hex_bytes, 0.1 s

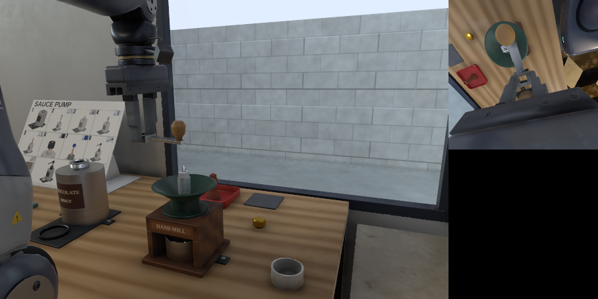R -151 111 601, 1 100 0, -48 0 -88, 29. Camera 1157, -1 23 97, 100 2 0

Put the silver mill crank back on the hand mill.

8D779287D8107F57B6E4A
